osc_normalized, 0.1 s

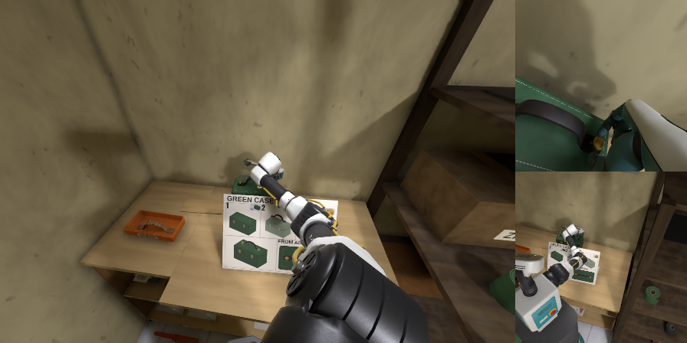R 411 -708 945, -1 0 -100, 32 -95 0, 14, tips 15 27 124, 15 68 125, 7 44 67, -10 40 60, -22 40 54. Base. Head -54 37. Camera 42 -77 1568, 47 -65 -60, -81 -58 0

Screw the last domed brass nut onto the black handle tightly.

[-0.003, 0.001, 0.000, 0.003, -0.001, 0.235, 0.70, 0.000, 0.000, 0.000, 0.000, 0.000, 0.000, 0.000, 0.000, 0.000, 0.000, 0.000, 0.000, 0.000, 0.000, 0.000, 0.000, 0.000, 0.000, 0.000, 0.000]
